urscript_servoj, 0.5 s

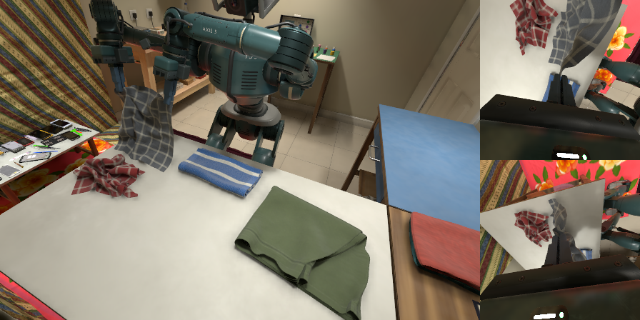R joints 118 76 -91 122 -72 94 -39, 373 -289 973, 20 16 -97, -98 5 -19, 2. L joints 114 3 -86 97 101 -86 7, 372 -101 975, 22 -14 -97, -98 -4 -22, 2. Torso joints 254. Base. Camera 889 336 1275, -73 -27 -62, -40 91 7
servoj([2.0660, 1.3227, -1.5959, 2.1294, -1.2608, 1.6364, -0.6863]) # right
rq_move(250) # right
servoj([1.9813, 0.0603, -1.4965, 1.6939, 1.7561, -1.4933, 0.1205]) # left
rq_move(250) # left
set_torso([0.254])
set_base([0.000, 0.000, 0.0000])

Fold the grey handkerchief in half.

servoj([2.1358, 1.1657, -1.5245, 1.9097, -1.2292, 1.7472, -0.7318]) # right
rq_move(247) # right
servoj([2.0696, 0.0554, -1.4382, 1.4893, 1.8249, -1.5978, -0.0488]) # left
rq_move(247) # left
